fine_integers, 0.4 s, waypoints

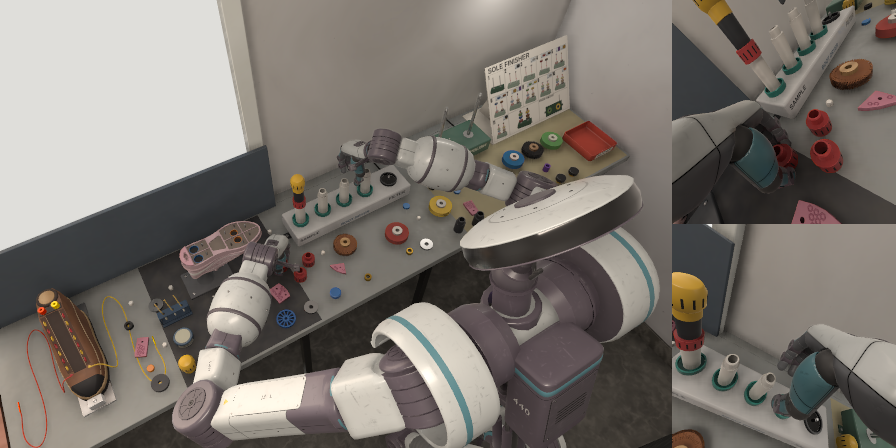R 773 -115 199, 2 3 -100, 100 -4 2, 44, tips 21 26 153, 34 90 155, 9 90 154. L 688 200 22, 0 -1 -100, -82 57 -1, 33, tips 22 -31 153, 34 -85 155, 8 -85 154. Base. Camera -110 476 1403, 50 -30 -81, -51 -86 1
77309,-11511,19901,-22625,-21728,-557,4388,2100,2553,15299,3406,8967,15472,851,8996,15401,68806,20047,2188,-14526,27843,-99,3302,2162,-3141,15280,3367,-8498,15476,849,-8468,15434,0,0,0

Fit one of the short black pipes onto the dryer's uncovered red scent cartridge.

70642,-18894,19385,-24532,-19450,-461,4365,2099,2573,15300,3407,8945,15476,846,9052,15393,68614,19217,7923,-14632,27742,-117,1827,2369,-5316,14660,3211,-7199,15117,816,-7386,15109,77,15,-3
